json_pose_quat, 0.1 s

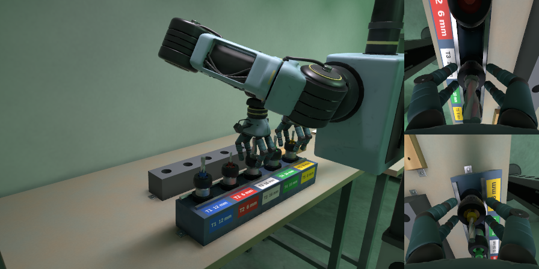R 331 -151 140, -1 0 -100, -99 14 1, 48, tips 19 -32 131, 19 32 131, -19 32 131, -19 -32 131. L 330 60 142, 0 0 -100, 100 -2 0, 48, tips 18 32 131, 19 -32 131, -19 -32 131, -19 32 131. Base. Camera -200 747 490, 71 -63 -31, -66 -75 2
{"right": {"position": [0.331, -0.151, 0.140], "rotation": [0.002, 0.657, -0.754, -0.002], "gripper": 0.048, "thumb": [0.019, -0.032, 0.131], "index": [0.019, 0.032, 0.131], "middle": [-0.019, 0.032, 0.131], "ring": [-0.019, -0.032, 0.131]}, "left": {"position": [0.330, 0.060, 0.142], "rotation": [0.002, 0.716, 0.698, 0.000], "gripper": 0.048, "thumb": [0.018, 0.032, 0.131], "index": [0.019, -0.032, 0.131], "middle": [-0.019, -0.032, 0.131], "ring": [-0.019, 0.032, 0.131]}, "base": [0.000, 0.000, 0.000]}

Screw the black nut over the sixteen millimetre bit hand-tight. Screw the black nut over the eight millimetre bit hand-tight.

{"right": {"rotation": [0.003, 0.864, -0.503, -0.002], "gripper": 0.047, "thumb": [0.018, -0.033, 0.131], "ring": [-0.019, -0.033, 0.131]}, "left": {"rotation": [0.001, 0.449, 0.893, 0.001], "middle": [-0.019, -0.033, 0.131], "ring": [-0.019, 0.033, 0.131]}}
